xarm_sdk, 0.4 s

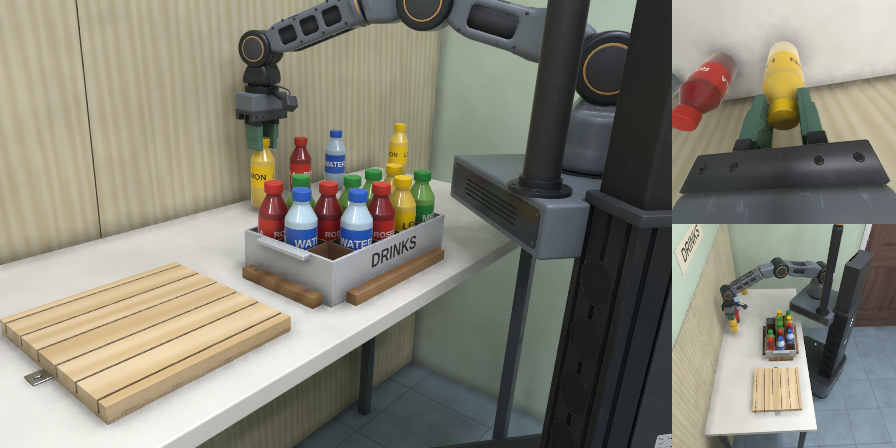R 408 523 148, 1 0 -100, -61 80 0, 29. Base. Camera -778 630 388, 92 -21 -33, -21 -98 4
arm.set_servo_cartesian([408.3, 522.6, 147.9, -179.9, 0.3, -142.7])
arm.set_gripper_position(261)
base.move(0.0, 0.0, 0.0)

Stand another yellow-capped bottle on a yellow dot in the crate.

arm.set_servo_cartesian([338.1, 499.3, 190.1, -179.9, 0.3, -142.7])
arm.set_gripper_position(0)
base.move(0.2, 0.0, 0.0)
